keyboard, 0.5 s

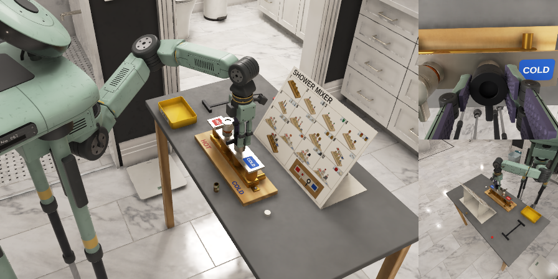R 101 866 1050, 0 100 0, 41 -1 -91, 40. Base. Camera 1022, 0 64 77, 100 0 0

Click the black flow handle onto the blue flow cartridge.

> f8 x9
